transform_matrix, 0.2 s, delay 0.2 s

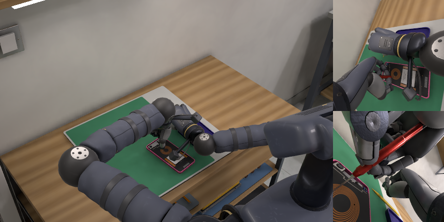R 681 36 835, 77 -5 -64, 62 31 73, 0, tips 35 65 102, 21 42 64, 5 40 64, -10 38 59, -22 38 55. L 552 111 844, -15 15 -98, -90 39 20, 0, tips 17 -36 107, 19 -57 108, 6 -45 63, -11 -43 56, -22 -42 51. Base. Camera -283 470 1796, 69 -31 -66, -39 -92 2
right matrix: -0.161 0.617 0.770 0.681 0.951 0.306 -0.046 0.036 -0.264 0.725 -0.636 0.835; gripper: 0.000; thumb: 0.035 0.065 0.102; index: 0.021 0.042 0.064; middle: 0.005 0.040 0.064; ring: -0.010 0.038 0.059; little: -0.022 0.038 0.055
left matrix: -0.409 -0.900 -0.149 0.552 -0.910 0.388 0.147 0.111 -0.074 0.196 -0.978 0.844; gripper: 0.000; thumb: 0.017 -0.036 0.107; index: 0.019 -0.057 0.108; middle: 0.006 -0.045 0.063; ring: -0.011 -0.043 0.056; little: -0.022 -0.042 0.051
base: 0.000 0.000 0.000

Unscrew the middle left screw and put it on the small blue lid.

right matrix: -0.161 0.617 0.770 0.681 0.951 0.306 -0.046 0.037 -0.264 0.725 -0.637 0.835; thumb: 0.034 0.065 0.102; index: 0.021 0.042 0.065; little: -0.022 0.037 0.055
left matrix: -0.440 -0.886 -0.144 0.552 -0.895 0.419 0.152 0.112 -0.074 0.196 -0.978 0.846; thumb: 0.018 -0.044 0.103; index: 0.020 -0.051 0.105; ring: -0.011 -0.043 0.055; little: -0.021 -0.042 0.051
